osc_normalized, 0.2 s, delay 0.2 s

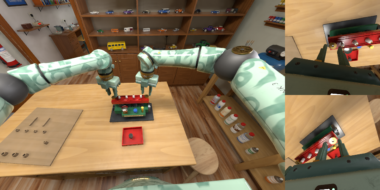R 531 -55 194, -1 0 -100, -40 -92 0, 34. L 533 145 193, 0 0 -100, -39 -92 -1, 34. Base. Camera 129 -5 591, 69 -5 -72, -7 -100 0

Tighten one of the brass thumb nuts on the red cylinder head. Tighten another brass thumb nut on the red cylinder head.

[0.002, 0.000, -0.015, -0.001, 0.002, 0.673, 0.39, 0.004, 0.001, -0.010, 0.007, 0.002, 0.675, 0.39, 0.000, 0.000, 0.000]
